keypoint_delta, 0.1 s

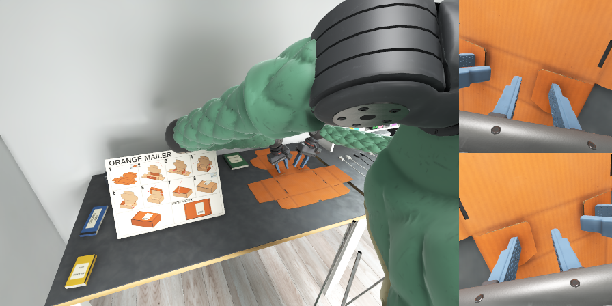R 387 669 994, -35 93 -12, -88 -36 -30, 43. L 290 669 958, 35 93 12, -88 37 -30, 40. Base. Camera 700, 0 51 86, 100 -1 0

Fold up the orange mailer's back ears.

R498476499521504508506507503 L502475502477506491497506498 B500500500
